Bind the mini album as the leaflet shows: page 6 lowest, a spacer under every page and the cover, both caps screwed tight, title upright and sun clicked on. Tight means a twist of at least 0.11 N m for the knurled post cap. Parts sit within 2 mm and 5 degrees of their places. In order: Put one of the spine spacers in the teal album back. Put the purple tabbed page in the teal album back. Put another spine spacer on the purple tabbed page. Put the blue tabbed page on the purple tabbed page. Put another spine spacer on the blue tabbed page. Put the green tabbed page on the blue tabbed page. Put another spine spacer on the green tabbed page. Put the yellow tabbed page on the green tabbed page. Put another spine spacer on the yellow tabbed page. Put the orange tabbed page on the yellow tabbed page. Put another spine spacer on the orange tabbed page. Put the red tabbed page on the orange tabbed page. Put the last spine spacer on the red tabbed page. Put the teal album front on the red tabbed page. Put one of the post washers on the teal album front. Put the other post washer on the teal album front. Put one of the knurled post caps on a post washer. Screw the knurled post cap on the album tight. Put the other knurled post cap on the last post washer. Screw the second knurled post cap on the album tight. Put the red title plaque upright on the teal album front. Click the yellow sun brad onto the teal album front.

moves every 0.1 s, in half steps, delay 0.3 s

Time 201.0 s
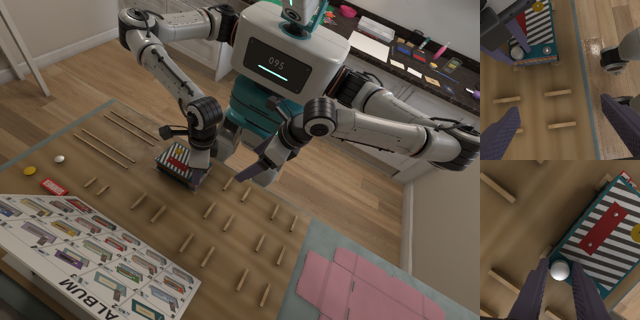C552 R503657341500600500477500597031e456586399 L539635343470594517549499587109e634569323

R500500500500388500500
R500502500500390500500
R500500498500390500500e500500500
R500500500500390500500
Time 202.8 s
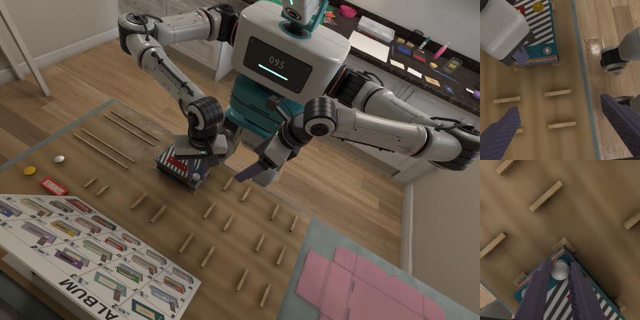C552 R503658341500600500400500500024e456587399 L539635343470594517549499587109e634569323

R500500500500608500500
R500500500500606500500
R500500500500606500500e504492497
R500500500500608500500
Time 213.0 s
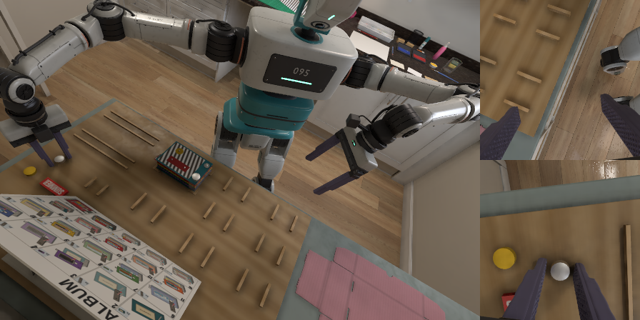C552 R402670351500600500570500571037e431592420 L589635341465594500498499600109e681569371

hold
hold
R500496500
R500480500
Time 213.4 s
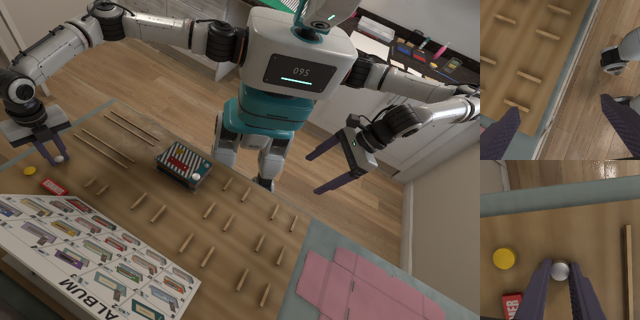C552 R402670351500600500570500571024e431592420 L589635341465594500498499600109e681569371

R504462501
R525448502500496500500
R547444501502494500500
R573462501502490500500
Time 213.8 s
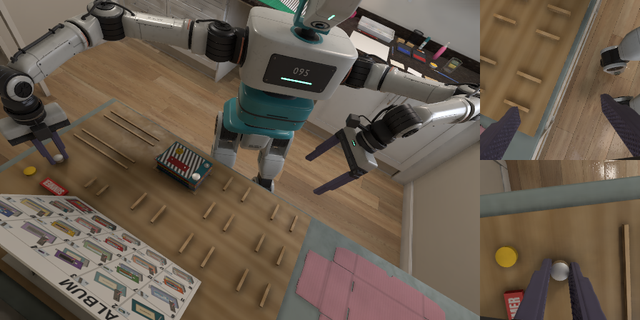C552 R402667351500600500570500572024e431592420 L589635341465594500498499600109e681569371

R594482503502488500500
R603490505500486500500
R603490505500486498500e500504512
R604492503501486496500e500506502
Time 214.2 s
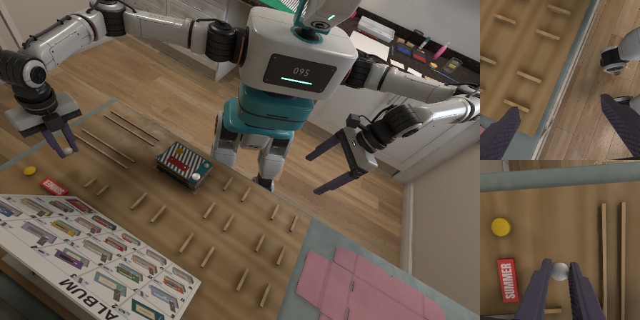C552 R414658351499600500566501575024e431592424 L589635341465594500498499600109e681569371

R604492503501486496500e501502492
R604490503502486498500e499498486
R604490503500486498500
R604490503500486498500
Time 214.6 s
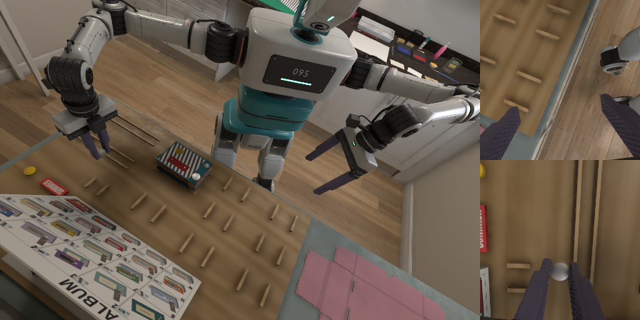C552 R439655352499600500556501583024e431593427 L589635340466594500498499600109e681569371

R602492504502486498500
R602492504502486498500
R604490503500486498500
R604490503500486498500e509488437
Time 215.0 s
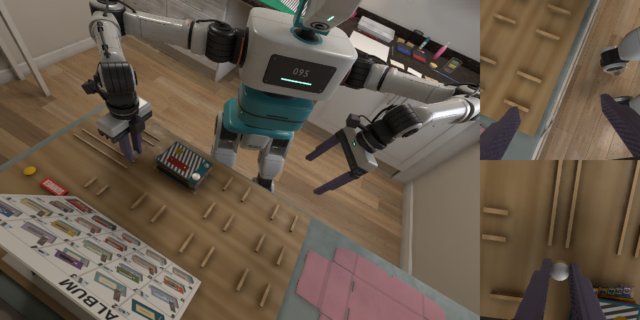C552 R461653353499600500547501588024e431592421 L589635341466594500498499600109e681569371

R602490504502486498500e513482428 Le500496500
R602492504502486498500e518482421
R600490504500486500500e525482416
R600490504500486498500
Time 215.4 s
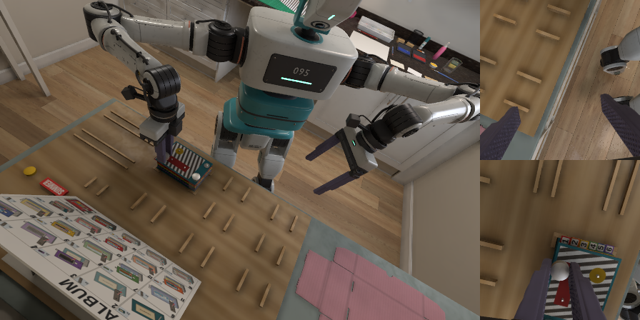C552 R484651353500600500538500593024e432590407 L589635341466594500498499600109e681569371

R594490503500486498500
R576494502502490498500
R553496502500494498500
R527498501500496498500
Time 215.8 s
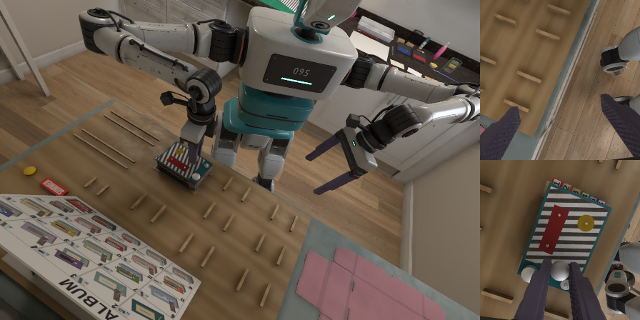C552 R505649354499600500528501596024e439586388 L589635341466594500498499600109e681569371

R508498501
hold
hold
R494516499
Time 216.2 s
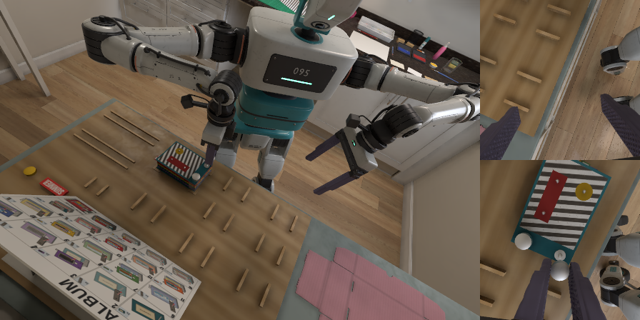C552 R513648354500600500525500597024e443585381 L589635341466594500498499600109e681569371

R490530500
R490534502
R492528501
R496522501
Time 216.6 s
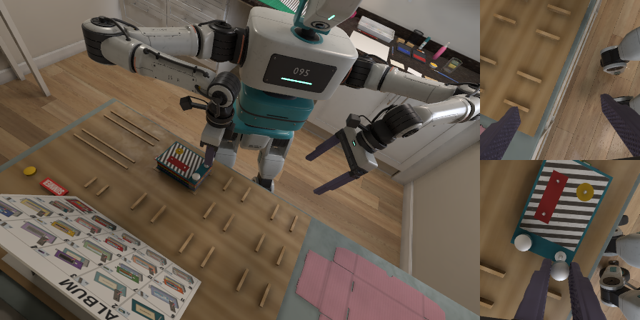C552 R512651354500600500525500597024e442585382 L589635341465594500498499600109e681569371

R500516498500508500500
R500508500500542500500
R500502498500578500500e502492500
R500502498500596500500
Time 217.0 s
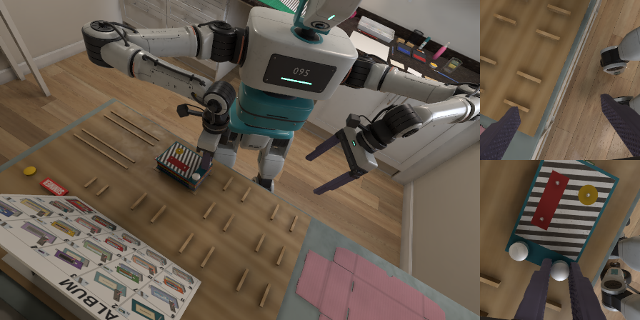C552 R511656354500600500525500597024e441588383 L589635341465594500498499600109e681569371

R500502498500600500500
R500502498500600500500
R500502498500600500500
R499502496500600500500
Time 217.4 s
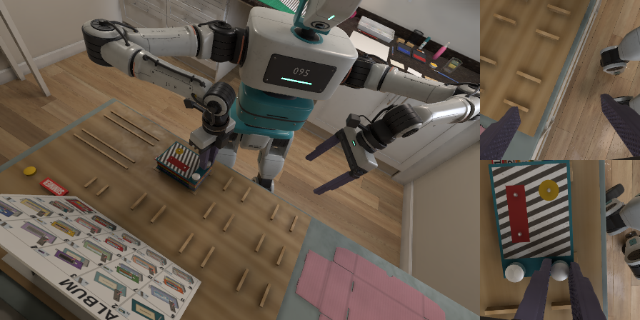C552 R511657354500600500574500568024e441588383 L589635341465594500498499600109e681569371

R499502496500602500500e500496500
R497502496500602500500
R497502496500600502500
R497502496500600502500
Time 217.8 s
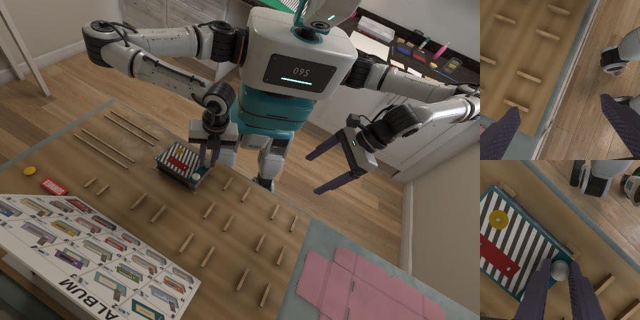C552 R511657354500600500599500490024e441588383 L589635341465594500498499600109e681569371

R497502496498600500500e500494502
R497502496498600500500
R497502496500600502500
R498502498500600502500
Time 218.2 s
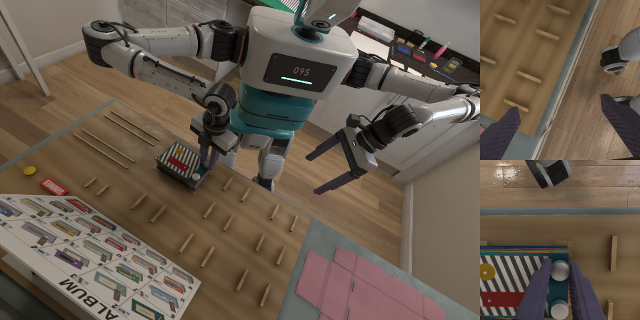C552 R511657354500600500566500425024e441587383 L589635341465594500498499600109e681569371

R496502499500594500515
R496502499500562500507
R496502499500526502500
hold
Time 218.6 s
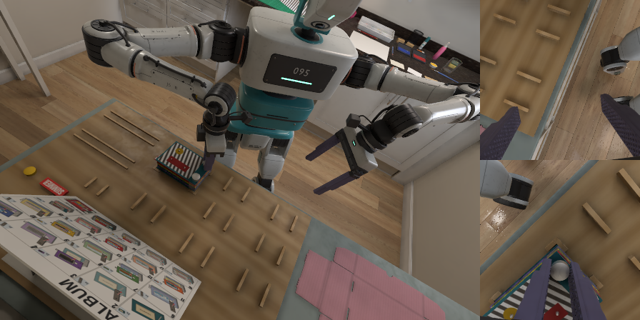C552 R511657354500600500507500400024e442587383 L589635341465594500498499600109e681569371

hold
hold
hold
hold
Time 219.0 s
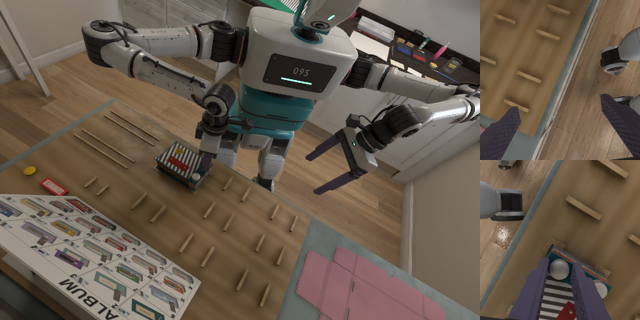C552 R510657354500600500488500401031e441588383 L589635341465594500498499600109e681569371

hold
R502500500500454500500
R502500500500408498500e498496502
R500500500500390498500
R498498500500388500500
R498500500500388500500
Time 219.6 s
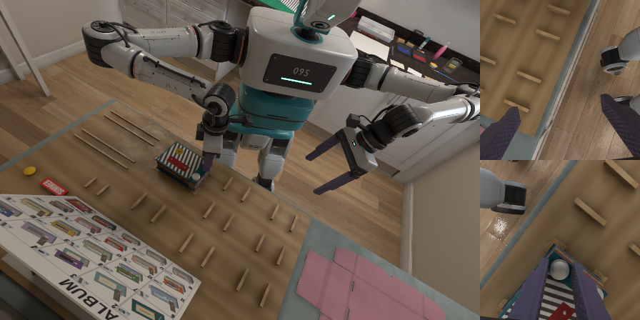C552 R511657354500600500521500402031e442588383 L589635340465594500498499600109e681569371

R500500500500388500500e500498500
R500500500500390500500
R502500500500390500500
R500500500500390500500
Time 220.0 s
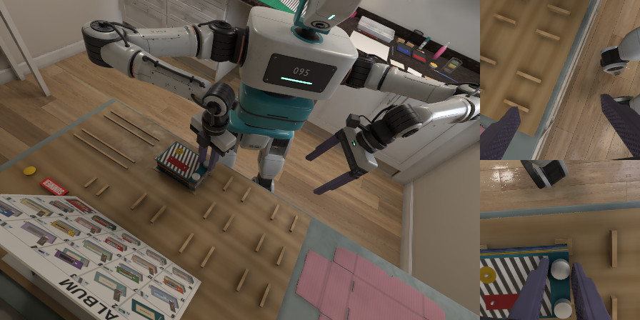C552 R510657354500600500581500442031e441588383 L589635341465594500498499600109e681569371

R500500500500388500500e498498500
R500500500500388500500
R500500500500390500500
R500500500500390500500
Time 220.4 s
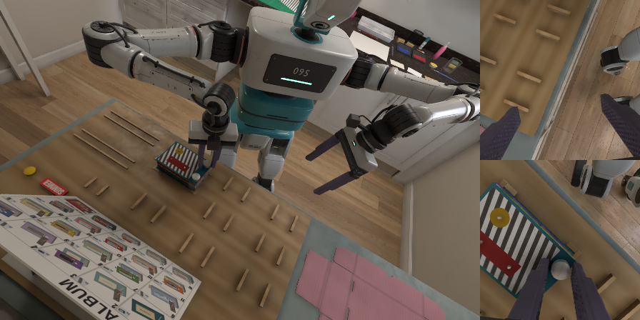C552 R511657354500600500598500521031e441588383 L589635340465594500498499600109e681569371

R500500500500388500500e500494500
R500500500498388500500
R500500500498390500500
R500500500500390500500
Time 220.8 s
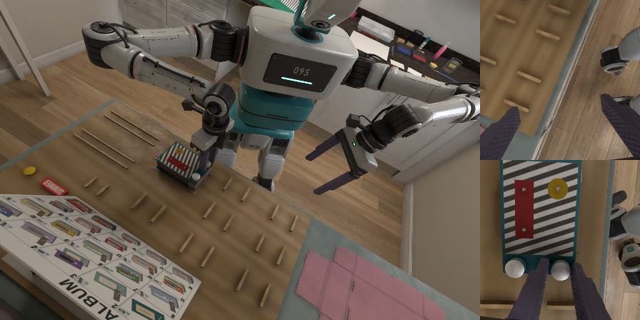C552 R511657354500600500541500591031e442588383 L589635341465594500498499600109e681569371

R500500500500388500500
R500500500500388500500e502496500
R498500500500390500500
R500500500500390500500
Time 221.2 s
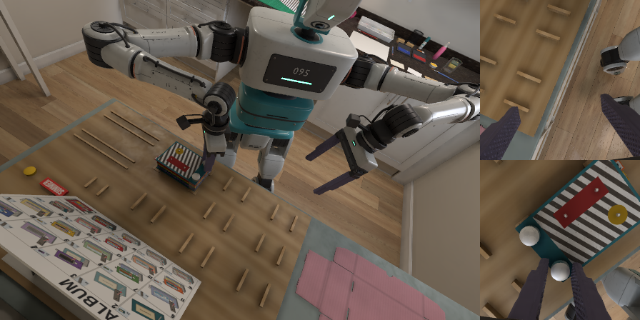C552 R511657354500600500460500592031e441589383 L589635341465594500498499600109e681569371

R500500500500388500500
R500500500500388500500
R500500500500390500500e500498500
R500500500500390500500
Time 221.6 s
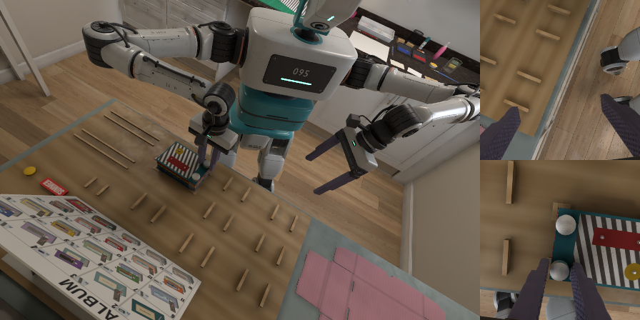C552 R511657354500600500409500542031e441588383 L589635341465594500498499600109e681569371

R500500500500388500500
R500502500500388500500
R500500500500396500469e498494502
R500500500500434500500
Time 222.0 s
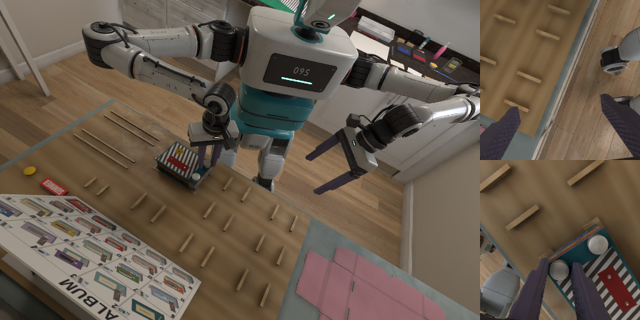C552 R511657354500600500413500451031e442589383 L589635341465594500498499600109e681569371

R500498500500474500500
hold
R500500498
hold
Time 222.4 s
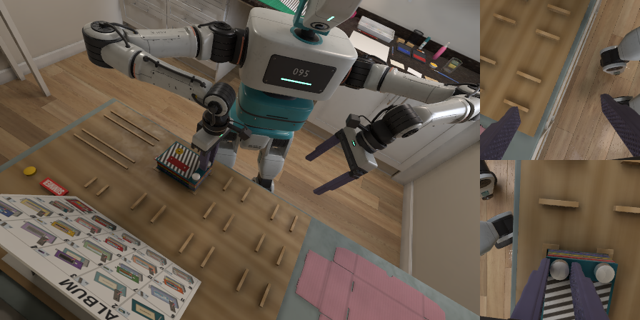C552 R511657354500600500448500414024e442588383 L589635341465594500498499600109e681569371

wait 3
R500500498500546500500
R500500498500592500500
R500500498500610500500
R500500498500614500500
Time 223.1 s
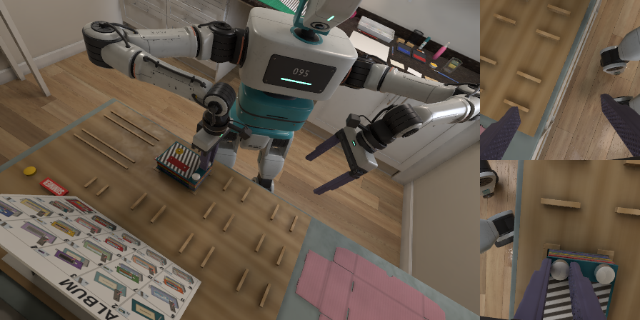C552 R511657354500600500445500417024e442588383 L589635341465594500498499600109e681569371

R500500498500614500500e496498503
R498500498498612500500
R498500498498612500500
R498500498500612500500e500494502
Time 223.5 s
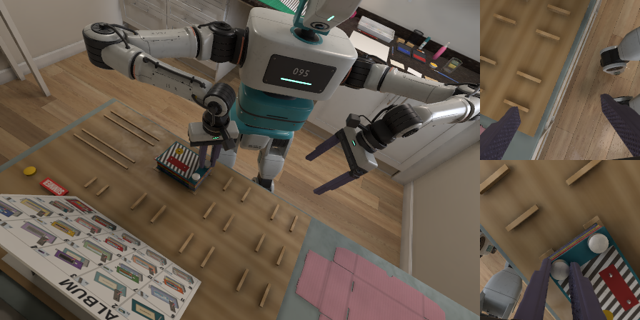C552 R511657354500600500400500493024e442589383 L589635341465594500498499600109e681569371

R498500498500612500500
R498500498500612502500
R498502498500612502500
R498502498500614500500
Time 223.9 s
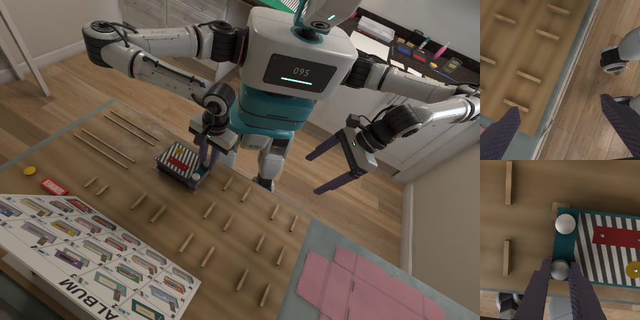C552 R511657354500600500428500569024e441588383 L589635341465594500498499600109e681569371

R498500498500614500500e500494502
R498500498500612502500
R498500498500612502500
R498502500500612500500
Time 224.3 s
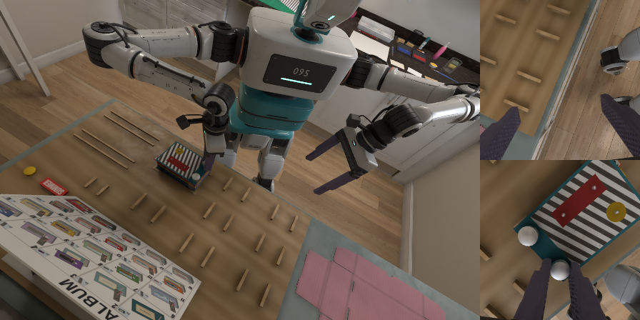C552 R511657354501600500504500600024e441588383 L589635341465594500498499600109e681569371

R498500500500612500500
R498500500500612502500e502494498
R498500500500612502500
R498500500500612500500
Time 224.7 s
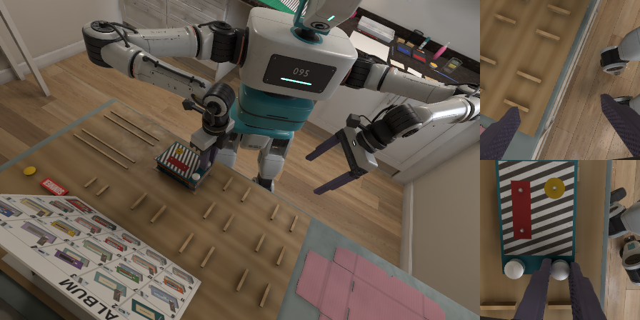C552 R511657354501600500577500564024e441589384 L589635341465594500498499600109e681569371

R500500500500612500500
R500500500500612500500
R500500498500610500500e500496500
R500500498500610500500
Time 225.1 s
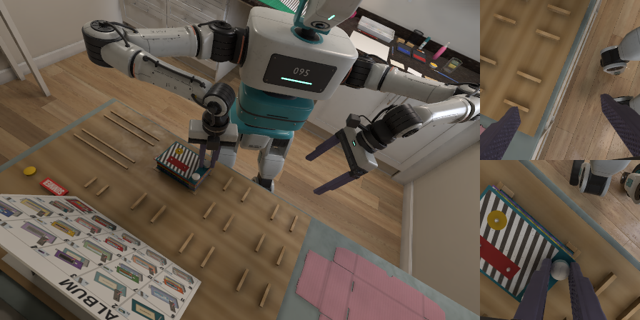C552 R511657354500600500599500486024e441588383 L589635341465594500498499600109e681569371

R500500498500612500500
R500500498500612500500e500498500
R500500498500612500500
R500500498500604500514
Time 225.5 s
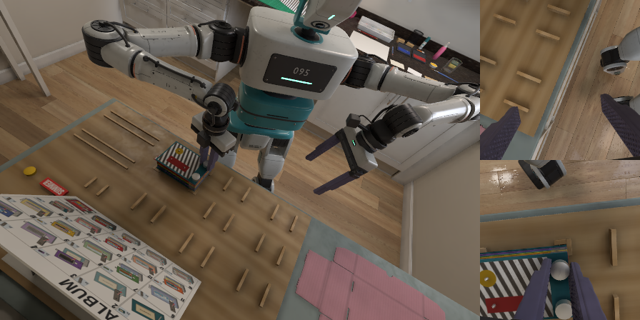C552 R511657354500600500556500417024e441588383 L589635341465594500498499600109e681569371

R500500498498568500507
R500500498498528500500
hold
hold
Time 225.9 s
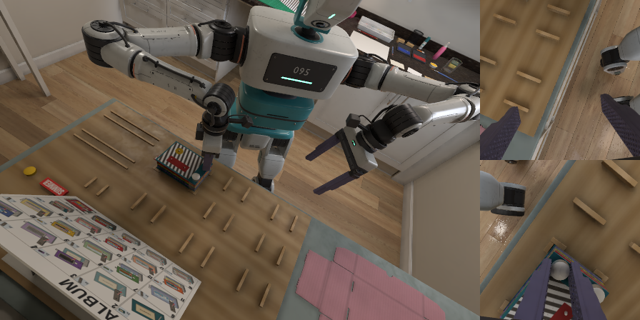C552 R511657354500600500489500401024e441588383 L589635341465594500498499600109e681569371

R500500502
hold
hold
hold
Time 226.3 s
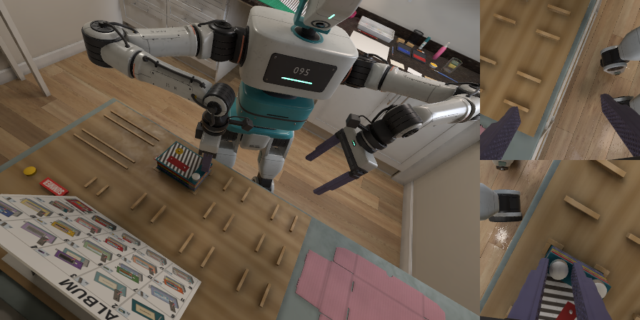C552 R511657354500600499486499401031e441588383 L589635341465594500498499600109e681569371

R500500500500454500500e502494500
R500500500500406500500
R500500500500390500500
R500500500502388500500
R500500500500388500500e502494500
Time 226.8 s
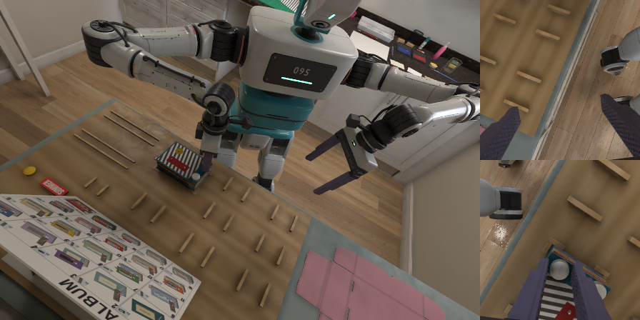C552 R511657354500600499510499400031e441588383 L589635341465594500498499600109e681569371

R500500500500388500500
R500500500500388500500
R500500500500390500500
R500500500500390500500
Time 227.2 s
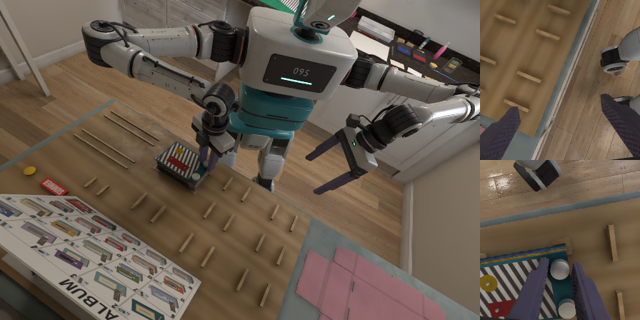C552 R511657354500600500581499441031e441587384 L589635340465594500498499600109e681569371

R500500500500388500500e502500498
R500500500498388500500
R500500500498388500500
R500500500500388500500e500498500
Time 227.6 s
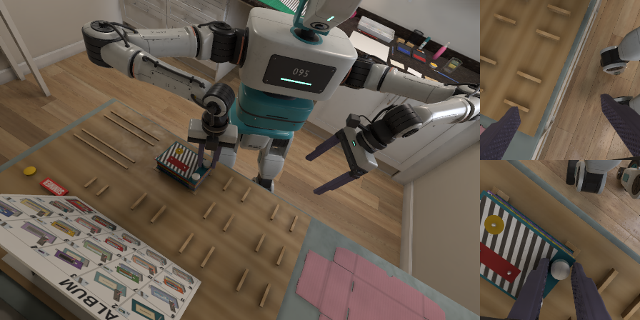C552 R511657354500600500600500509031e441588383 L589635340465594500498499600109e681569371

R500500500500390500500
R500500500500390500500
R500500500500388500500
R500500500500388500500e498498500
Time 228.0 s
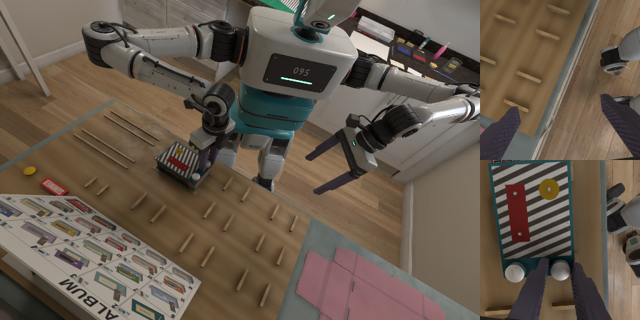C552 R511657354500600500551500586031e441588383 L589635341465594500498499600109e681569371

R500500500498388500500
R500500500498388500500
R500500500500390500500
R500500500500390500500e502494500
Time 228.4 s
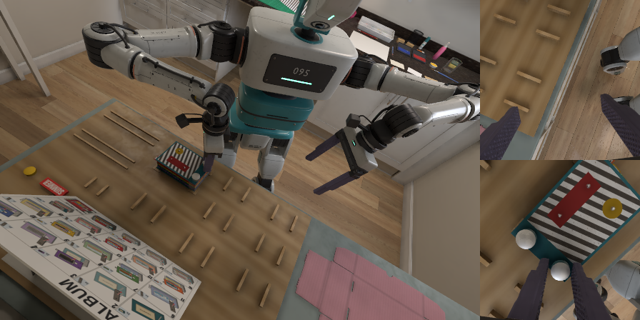C552 R511657354500600500480500598031e441588383 L589635340465594500498499600109e681569371

R500500500500388500500
R500500500500388500500
R500500500500388500500
R500500500500388500500
